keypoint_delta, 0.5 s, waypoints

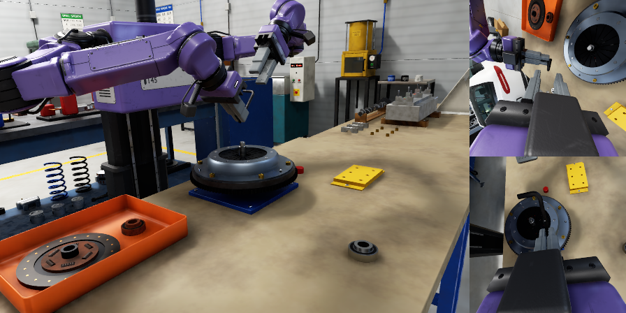R 7 128 794, 42 70 57, 80 0 -60, 5. L 58 44 874, -42 70 -57, 42 71 56, 30. Base. Camera 361, -1 28 96, 100 5 0

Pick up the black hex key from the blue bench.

R499499501505501497496500503 L475542467499501501499501501 B500500501
